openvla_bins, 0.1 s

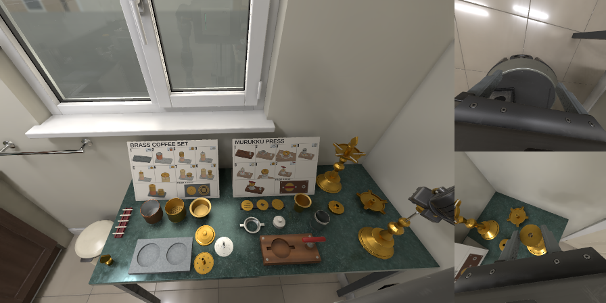R 629 174 582, 51 26 82, 64 53 -56, 43. L -297 924 627, 0 64 77, 0 -77 64, 110. Base. Camera 1624, 0 -72 -69

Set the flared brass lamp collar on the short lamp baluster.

128 133 133 128 128 128 77 128 128 128 128 128 128 255 128 128 128
